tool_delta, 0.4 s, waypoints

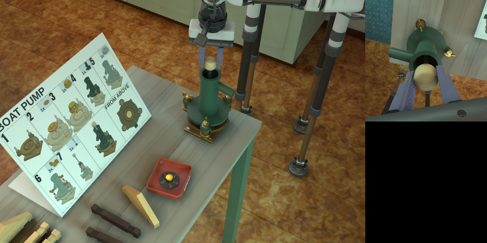R 76 776 924, 1 100 -1, -99 1 13, 33. Camera 1787, 0 74 68, 100 0 0

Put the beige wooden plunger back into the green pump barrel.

R500500502500500500522
